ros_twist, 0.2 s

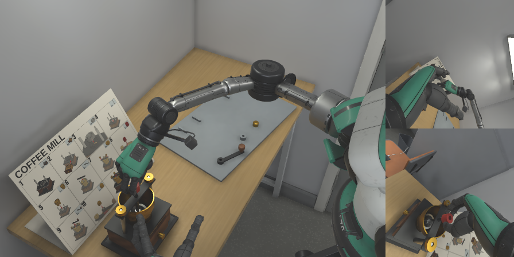R 609 -173 220, 21 -9 -97, 48 88 2, 18, tips 15 29 124, 24 63 125, 7 62 125, -10 43 56, -22 42 51. L 499 56 396, -4 -98 17, -99 6 12, 96, tips 15 12 123, 21 -106 124, 4 -106 125, -13 -107 122, -28 -104 102. Base. Camera 448 534 1096, 1 -73 -69, -100 -1 0

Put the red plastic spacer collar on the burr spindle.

right_twist: {linear: {x: 0.000, y: -0.001, z: -0.015}, angular: {x: 0.00, y: 0.00, z: 0.00}}
right_gripper: {position: 0.003}
right_thumb: {thumb_x: 0.000, thumb_y: 0.000, thumb_z: 0.000}
right_index: {index_x: 0.000, index_y: 0.000, index_z: 0.000}
right_middle: {middle_x: 0.000, middle_y: 0.000, middle_z: 0.000}
right_ring: {ring_x: 0.000, ring_y: 0.000, ring_z: 0.000}
right_little: {little_x: 0.000, little_y: 0.000, little_z: 0.000}
left_twist: {linear: {x: 0.000, y: 0.000, z: 0.000}, angular: {x: 0.00, y: 0.00, z: 0.00}}
left_gripper: {position: 0.096}
left_thumb: {thumb_x: 0.000, thumb_y: 0.000, thumb_z: 0.000}
left_index: {index_x: 0.000, index_y: 0.000, index_z: 0.000}
left_middle: {middle_x: 0.000, middle_y: 0.000, middle_z: 0.000}
left_ring: {ring_x: 0.000, ring_y: 0.000, ring_z: 0.000}
left_little: {little_x: 0.000, little_y: 0.000, little_z: 0.000}
cmd_vel: {linear: {x: 0.000, y: 0.000}, angular: {z: 0.00}}
